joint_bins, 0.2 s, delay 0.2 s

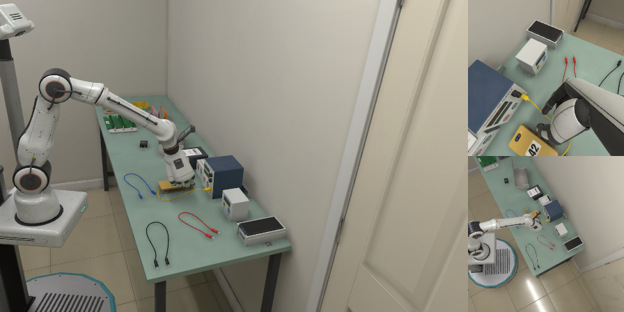R joints -20 13 109 -9 45 74, 606 255 115, 1 67 -75, 48 -66 -58, 11, tips 22 43 177, 24 89 178, 7 62 105, -14 57 93, -30 55 85. Torso joints 459. Base. Camera 762 -1201 962, 3 90 -44, 100 1 9

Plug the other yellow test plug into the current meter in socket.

109 118 141 92 121 156 22 128 128 128 129 129 128 128 128 128 128 128 128 128 128 128 128 128 128 128
